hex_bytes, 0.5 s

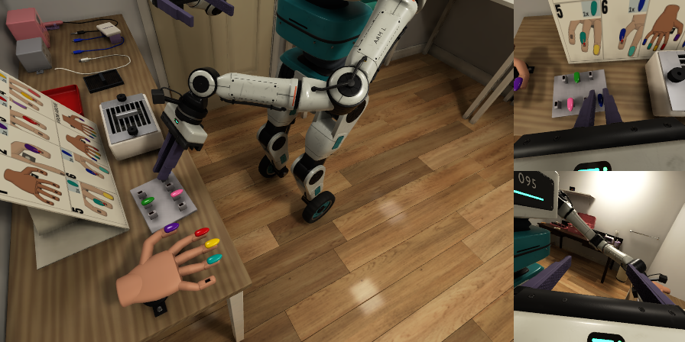R -110 289 753, 74 13 -66, -65 -9 -75, 128. L -228 551 444, -49 81 -34, -58 -1 81, 18. Base. Camera 598, 3 77 63, 100 -3 0

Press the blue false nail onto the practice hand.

80080080080080080000084D7F179D800800800FFF800800800
